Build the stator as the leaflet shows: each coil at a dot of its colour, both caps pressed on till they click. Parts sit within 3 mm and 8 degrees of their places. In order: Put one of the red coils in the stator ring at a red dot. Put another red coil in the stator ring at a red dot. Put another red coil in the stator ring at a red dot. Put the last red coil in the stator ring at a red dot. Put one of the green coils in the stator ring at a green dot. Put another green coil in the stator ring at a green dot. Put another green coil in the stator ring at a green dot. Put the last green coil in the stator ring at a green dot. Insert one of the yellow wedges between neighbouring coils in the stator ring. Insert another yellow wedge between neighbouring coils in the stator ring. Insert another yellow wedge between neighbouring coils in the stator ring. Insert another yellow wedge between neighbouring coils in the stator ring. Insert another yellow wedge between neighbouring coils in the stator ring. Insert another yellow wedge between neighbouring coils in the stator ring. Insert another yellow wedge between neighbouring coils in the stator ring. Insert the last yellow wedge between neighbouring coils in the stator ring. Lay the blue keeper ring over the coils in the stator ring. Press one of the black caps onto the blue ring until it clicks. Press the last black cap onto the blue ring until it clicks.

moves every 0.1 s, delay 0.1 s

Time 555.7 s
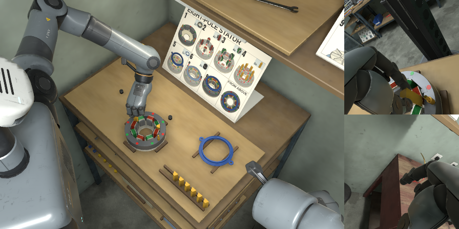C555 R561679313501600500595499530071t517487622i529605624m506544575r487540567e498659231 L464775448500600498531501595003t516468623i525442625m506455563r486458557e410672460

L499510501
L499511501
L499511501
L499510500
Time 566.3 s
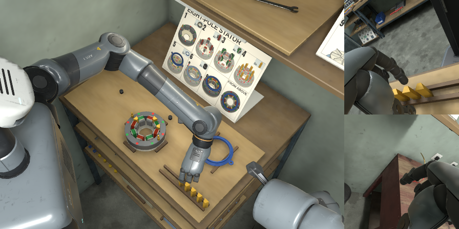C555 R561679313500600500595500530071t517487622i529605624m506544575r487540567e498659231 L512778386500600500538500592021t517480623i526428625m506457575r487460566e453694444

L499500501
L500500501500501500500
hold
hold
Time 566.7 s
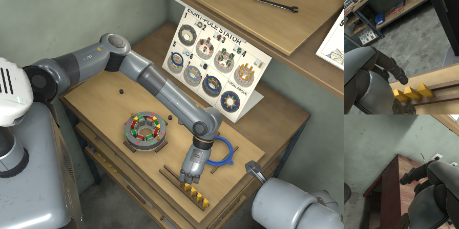C555 R561679313501600500595499530071t517487622i529605624m506544575r487540567e498659231 L512778386500600500539500592021t517480623i526428625m506457575r487460566e454694444

L488504498t500498500i500503500
L478509497t500496500i499506500
L483512499t500496500
L493514500t500496500i499506500
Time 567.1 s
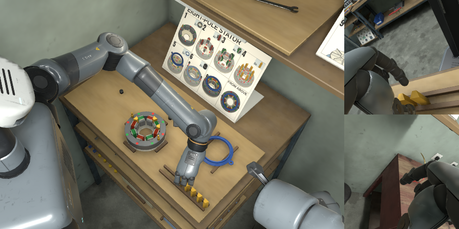C555 R561679313501600500595499530071t517487622i529605624m506544575r487540567e498659231 L506782385500600500539500592015t517476623i525433625m506457575r487460566e450695446

L499511500t500497500i499506500
L501508499t500497501i499506500
Lt500497500i499506499
Lt500496500i499506500
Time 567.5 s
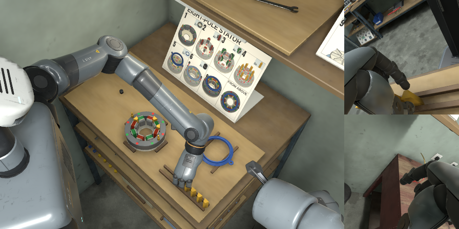C555 R561679313500600500595500530071t517487622i529605624m506544575r487540567e498659231 L506786385500600500539500592008t517473624i525440625m506457575r487460566e450697444

Lt500495500i500505500
Lt500495500i500505500
Lt500495500i499506500
Lt500497499i499504498
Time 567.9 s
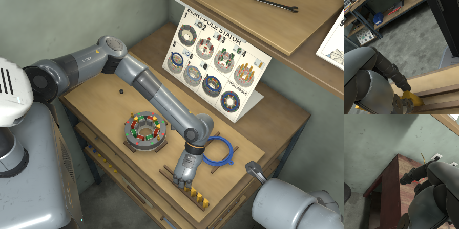C555 R561679313501600500595499530071t517487622i529605624m506544575r487540567e498659231 L506785385500600500539500592002t517469624i524444626m506457575r487460566e450697444

Lt501492498i499509496m500500498r500499498
Lt502487496i499513494m500500497r500500497
L500498500m500500497r500500497
L500493500t503486496i499514495m500500497r500500497
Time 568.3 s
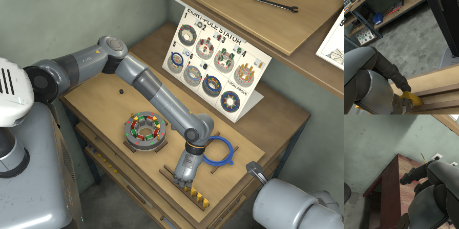C555 R561679313500600500595500530071t517487622i529605624m506544575r487540567e498659231 L506785385500600500539500592001t516468624i524446625m506456572r487460564e450697444

L500482500m500500497r500500497
L499472501i499514494m500500497r500500497
L496463508500498500500m500500497r500500497e491477514
L492460517500495500500
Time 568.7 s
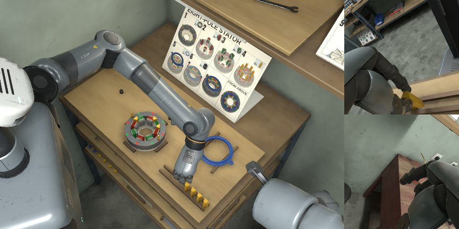C555 R561679313500600500595500530071t517487622i529605624m506544575r487540567e498659231 L505774387500600500538499593000t516468624i524446625m506456568r487460560e448691449

L484472533499489501500m500500497r500499498
L476487548499484501500
L472496556500481501500
L472498558500481500500m500499498r500499499e453473514
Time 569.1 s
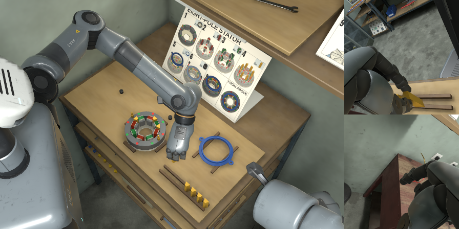C555 R561679313500600500595500531071t517487622i529605624m506544575r487540567e498659231 L496766405500600500517500599000t516468624i524446625m506456565r487459558e430681458

L473498557500481500500e456472509
L474499554500481501500e460475505
L473502554500481501500e466477501
R500500499 L474506554500482500500
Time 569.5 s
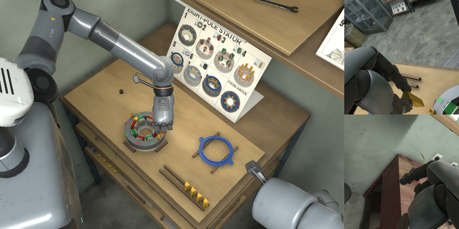C555 R561679313501600500595499531071t517487622i529605624m506544575r487540567e498659231 L485765429500600500488500599001t516468624i524446625m506455564r487458557e412669460

L476510551500483500500
L479511544501485501500
R500500501 L482511536501488501500
L487509525500492500500
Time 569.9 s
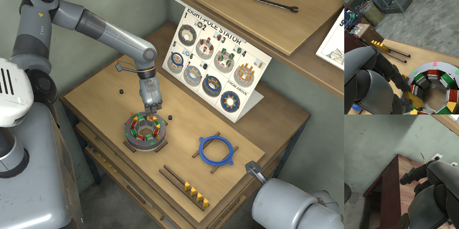C555 R561679313501600500595499530071t517487622i529605624m506544575r487540567e498659231 L475770449500600500466500594001t516468624i524446625m506455564r487458557e405665460

L493505513500495500500
hold
L500500500
hold
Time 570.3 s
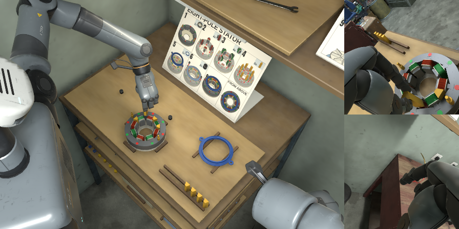C555 R561679313501600500595499530071t517487622i529605624m506544575r487540567e498659231 L473771452500600500462500592001t516468624i524446625m506455564r487458557e404665460

L500501499
L500503497501497500500
L499506495501495500500
L499507497500496499500
L500506499t505486496r500499499
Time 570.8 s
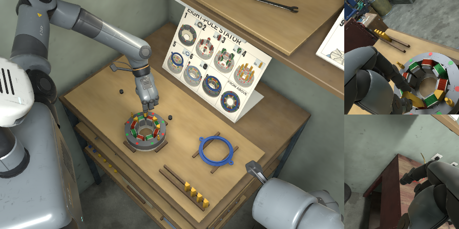C555 R561679313501600500595500530071t517487622i529605624m506544575r487540567e498659231 L473773451500600501458499591001t516468624i524446625m506455564r487458557e404665459

L500506500
L500507501
L500509501
L500510501
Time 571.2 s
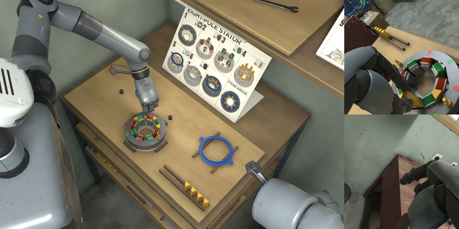C555 R561679313501600500595499530071t517487622i529605624m506544575r487540567e498659231 L473775451501600500457500590001t516468624i524446625m506455564r486457556e404667460

L500511501
L500512500
L500512500
L500512501
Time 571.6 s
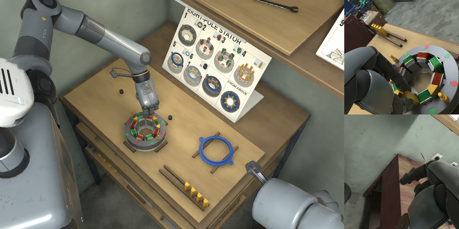C555 R561679313501600500595499530071t517487622i529605624m506544575r487540567e498659231 L473780451501600500457500590001t517468624i524446625m506455564r486457556e405670460

L500509500
L499505500
hold
hold
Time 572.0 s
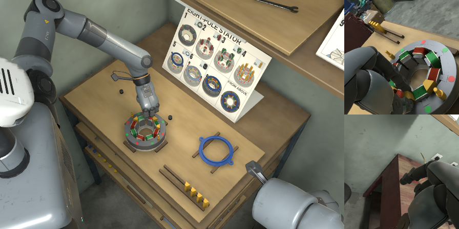C555 R561679313501600500595499530071t517487622i529605624m506544575r487540567e498659231 L473784451501600500457500590001t517468624i524446625m506455564r486457556e406673460

L500501500
hold
Lt503489497i499510496
L500501500t501496499i500503499
L500502500t500501500i500499500
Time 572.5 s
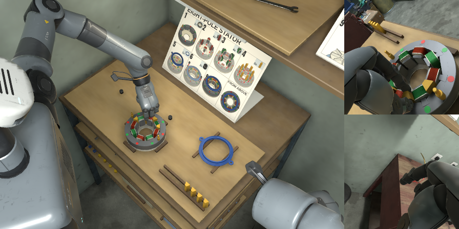C555 R561679313501600500595499530071t517487622i529605624m506544575r487540567e498659231 L473784451501600500457500590001t517468624i524445625m506455564r486457556e406673460

Lt500501500i500499500
L500499500t500502500i500498500
L501486500t500502500i500498500
L503474497500498500500t501505500i501493500m500500502r500501502
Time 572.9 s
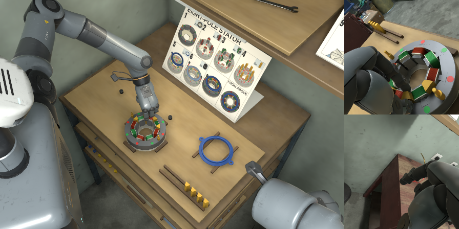C555 R561679313501600500595500530071t517487622i529605624m506544575r487540567e498659231 L473782451501600500457500590005t516471624i524443625m506455564r486457556e406672460

L509474480500490500500t501510500i501487500m500501505r500501505
L516481463500483501500t500510500i501486500m500500506r500501505
L518489460500482500500t500505500m500500506r500501505e500487499
L516496466500483500500t500501500m500500506r500501505e505493500
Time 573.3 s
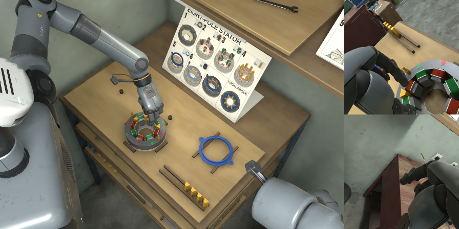C555 R561679313501600500595499530071t517487622i529605624m506544575r487540567e498659231 L478774441500600501442499582020t517480624i526430625m506456569r487458561e403666460

L515499470500484500500r500501505
L513500473500486500500m500500503
L510500477500488499500
L508500480499489499500
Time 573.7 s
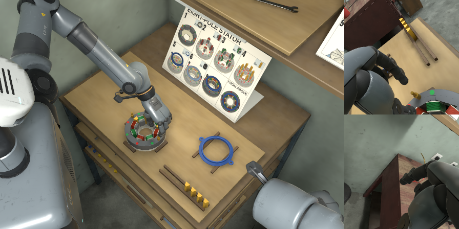C555 R561679313500600500595500530071t517487622i529605624m506544575r487540567e498659231 L484774428500600501425499567022t517480624i526428625m506456574r487460566e405664460

L507500481499490499500
L507501482500491500500
L507501483500491500500
L508501483500489499500
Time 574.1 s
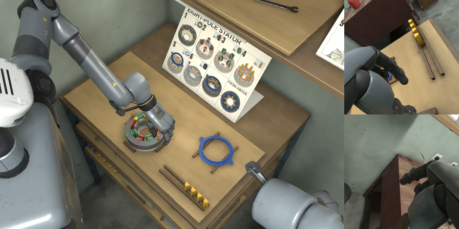C555 R561679313501600500595500530071t517487622i529605624m506544575r487540567e498659231 L488774419500600501416499554022t517480624i526428625m506456575r487460567e403672460

L512503472500482500500
L519504459500473500500
L523503452500465499500
L524502451501460499500
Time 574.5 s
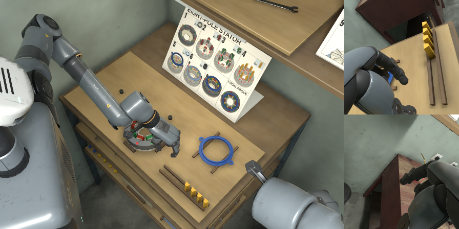C555 R561679313501600500595500530071t517487622i529605624m506544575r487540567e498659231 L495775403500600500402500519022t517480624i526428625m506456575r487460567e401697455

L523502453501458500500
L521503457501458500500
L516504463501458501500e532560441
L513503469501458501500e533545441
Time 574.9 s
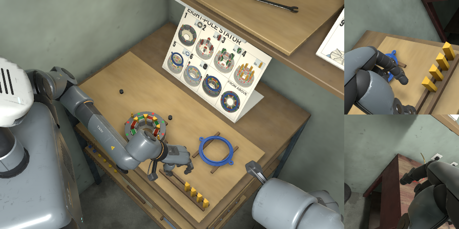C555 R561679313501600500595500530071t517487622i529605624m506544575r487540567e498659231 L504776385500600499410500456022t517480624i526428625m506456575r487460567e411729432

L510503476501460500500e530534443
L507504483501462501500e525524447
L504504489501467501500e520516456
L502502494501474501500
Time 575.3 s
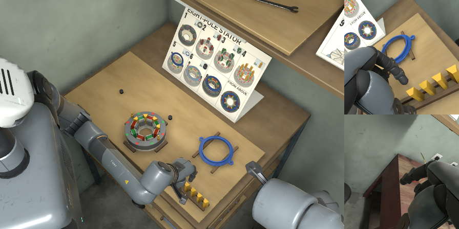C555 R561679313501600500595499530071t517487622i529605624m506544575r487540567e498659231 L507778378500600499448500414022t517480624i526428625m506456575r487460567e421741410

L501502498501484501500
L501501499500493500500
hold
L499500500
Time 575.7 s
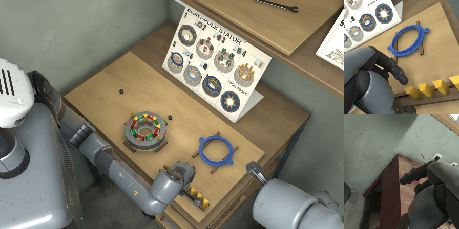C555 R561679313501600500595500530071t517487622i529605624m506544575r487540567e498659231 L508778377500600500462500408022t517480624i526428625m506456575r487460567e423742404

hold
hold
L512504500500501500500t500496500i500504500
L521509500t500494500i499506500
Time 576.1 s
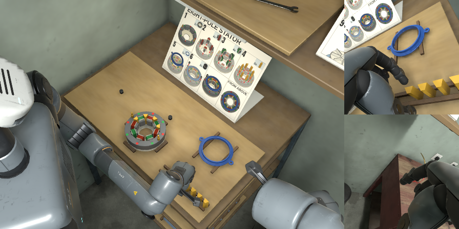C555 R561679313501600500595499530071t517487622i529605624m506544575r487540567e498659231 L509779377500600500461500408020t517479624i526429625m506456575r487460567e425742404

L516513500t500494500
L506514500t500495500i499506500
L500511500t500495500i499506500
L498507500t500496500i499506500
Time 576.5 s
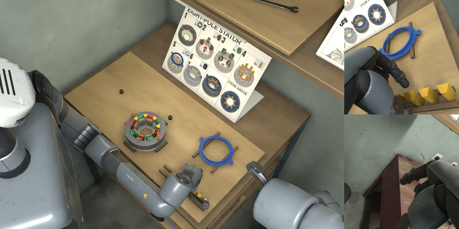C555 R561679313500600500595500530071t517487622i529605624m506544575r487540567e498659231 L514784377500600500461500408010t517472624i525437625m506456575r487460567e427741403

Lt500495500i499506500
Lt500495500i499506500
Lt500495500i499506500
Lt500499499
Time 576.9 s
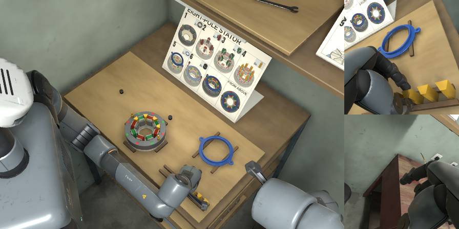C555 R561679313501600500595499530071t517487622i529605624m506544575r487540567e498659231 L513785377500600500461500408002t517468624i524442626m506456575r487460567e427742403

Lt501495498i500507497m500500499r500500499
Lt501489497i499511495m500500497r500500497
Lt502485495i499513494
Lt502486496i499512495m500500497r500500497
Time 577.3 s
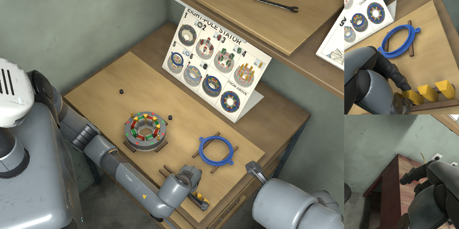C555 R561679313501600500595499530071t517487622i529605624m506544575r487540567e498659231 L513785377500600500461500408000t516467623i524445625m506456572r487459564e427742403

L500498500t503486496i499513495m500500497r500500497
L500494500m500500497r500500497
L500483500m500500497r500500497
L500472500500502500500e506497505
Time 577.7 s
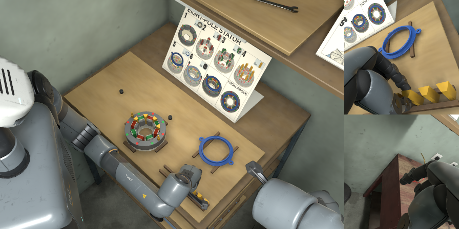C555 R561679313500600500595500530071t517487622i529605624m506544575r487540567e498659231 L513782377500600500461500408000t516466623i524444625m506456569r487459561e427741403

L500463500500507500500m500500497r500499497
L500462502500515500500
L498475504500527500500m500500497r500499498
L495492507500536500500e482487544
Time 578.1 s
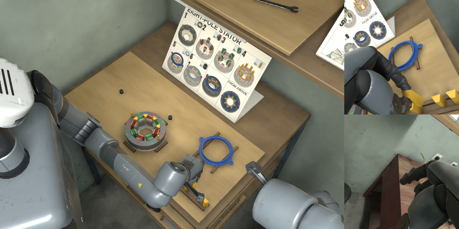C555 R561679313500600500595500530071t517487622i529605624m506544575r487540567e498659231 L513768378500600500440500420000t515466623i524444625m506456566r487458558e427739411

L490500512500541500500i499514494m500499498r500499499e474481553
L487502516499542500500e468474554
L484503520499542500500e464465554
L481503523499542500500e464455553
